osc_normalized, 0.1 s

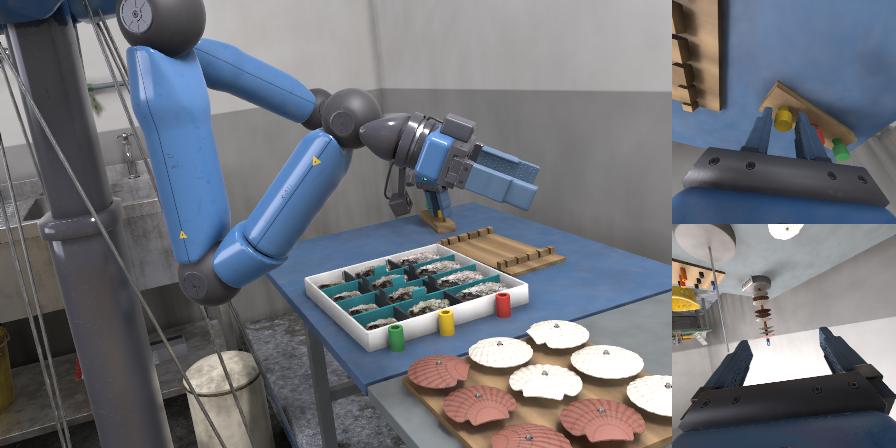R 459 -452 327, 77 -47 -43, 52 85 0, 94. L 695 435 55, 19 7 -98, -34 94 0, 34. Base. Camera 104 -1099 501, 18 95 -26, 97 -22 -13

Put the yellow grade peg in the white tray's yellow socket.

[0.000, 0.000, 0.000, 0.000, 0.000, 0.000, -1.00, 0.000, 0.000, 0.000, 0.000, 0.000, 0.000, 0.79, 0.000, 0.000, 0.000]
